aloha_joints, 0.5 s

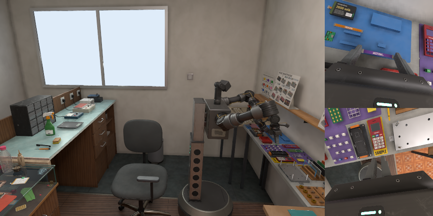R joints 135 43 -124 128 -67 10 -10, 476 -300 1013, 25 0 -97, -1 -100 -1, 13. L joints 105 15 -121 109 -60 -40 1, 624 133 890, 70 -1 -71, -1 -100 0, 90. Torso joints 663. Base. Camera -318 -1877 1754, -7 96 -29, 100 7 0
[1.833, 0.269, -2.120, 1.907, -1.052, -0.690, 0.017, 0.82, 2.363, 0.752, -2.171, 2.227, -1.167, 0.176, -0.170, 0.12, 0.663, 0.000, 0.000, 0.000]

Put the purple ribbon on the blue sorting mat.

[1.784, 0.260, -2.131, 1.871, -1.017, -0.727, -0.015, 0.76, 2.363, 0.752, -2.171, 2.226, -1.166, 0.177, -0.171, 0.12, 0.664, 0.000, 0.000, 0.000]
